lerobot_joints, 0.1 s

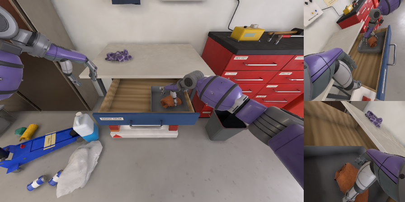R joints 92 33 -65 76 66 -53 -3, 642 -104 48, 0 0 -100, 77 64 0, 96, tips 15 -13 123, 21 105 124, 4 106 125, -12 107 122. L joints 83 48 -15 103 78 -99 -12, 527 259 268, 0 0 -100, -71 71 0, 38, tips 15 -20 124, 21 -74 125, 4 -73 126, -12 -74 122. Torso joints 342. Base. Head 0 46. Camera 191 0 498, 70 0 -72, 0 -100 0
{"right_j1.pos": 92.3, "right_j2.pos": 32.7, "right_j3.pos": -65.4, "right_j4.pos": 76.0, "right_j5.pos": 65.8, "right_j6.pos": -53.3, "right_j7.pos": -2.8, "right_grip.pos": 100, "right_thumb_x.pos": 15.0, "right_thumb_y.pos": -12.6, "right_thumb_z.pos": 122.7, "right_index_x.pos": 20.9, "right_index_y.pos": 105.1, "right_index_z.pos": 124.4, "right_middle_x.pos": 4.1, "right_middle_y.pos": 105.9, "right_middle_z.pos": 125.2, "right_ring_x.pos": -12.4, "right_ring_y.pos": 106.8, "right_ring_z.pos": 121.9, "left_j1.pos": 83.2, "left_j2.pos": 48.1, "left_j3.pos": -14.9, "left_j4.pos": 102.9, "left_j5.pos": 77.8, "left_j6.pos": -98.9, "left_j7.pos": -12.1, "left_grip.pos": 40, "left_thumb_x.pos": 14.9, "left_thumb_y.pos": -20.4, "left_thumb_z.pos": 124.3, "left_index_x.pos": 20.9, "left_index_y.pos": -73.5, "left_index_z.pos": 125.4, "left_middle_x.pos": 4.3, "left_middle_y.pos": -73.2, "left_middle_z.pos": 125.6, "left_ring_x.pos": -12.4, "left_ring_y.pos": -73.8, "left_ring_z.pos": 121.9, "t1.pos": 342.3, "forward.pos": 0.0, "left.pos": 0.0, "turn_left.pos": 0.0, "pan.pos": 0.0, "tilt.pos": 45.9}

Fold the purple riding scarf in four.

{"right_j1.pos": 94.7, "right_j2.pos": 33.6, "right_j3.pos": -65.7, "right_j4.pos": 77.9, "right_j5.pos": 67.1, "right_j6.pos": -55.6, "right_j7.pos": -1.5, "right_grip.pos": 100, "right_thumb_x.pos": 14.9, "right_thumb_y.pos": -13.1, "right_thumb_z.pos": 122.6, "right_index_x.pos": 20.8, "right_index_y.pos": 106.0, "right_index_z.pos": 124.3, "right_middle_x.pos": 4.1, "right_middle_y.pos": 106.1, "right_middle_z.pos": 125.2, "right_ring_x.pos": -12.2, "right_ring_y.pos": 106.2, "right_ring_z.pos": 121.5, "left_j1.pos": 83.0, "left_j2.pos": 48.1, "left_j3.pos": -14.9, "left_j4.pos": 102.9, "left_j5.pos": 77.8, "left_j6.pos": -98.8, "left_j7.pos": -12.1, "left_grip.pos": 40, "left_thumb_x.pos": 15.0, "left_thumb_y.pos": -20.3, "left_thumb_z.pos": 124.3, "left_index_x.pos": 20.9, "left_index_y.pos": -73.1, "left_index_z.pos": 125.4, "left_middle_x.pos": 4.3, "left_middle_y.pos": -73.3, "left_middle_z.pos": 125.6, "left_ring_x.pos": -12.4, "left_ring_y.pos": -73.8, "left_ring_z.pos": 121.9, "t1.pos": 343.0, "forward.pos": 0.1, "left.pos": 0.0, "turn_left.pos": 0.0, "pan.pos": 0.1, "tilt.pos": 45.9}
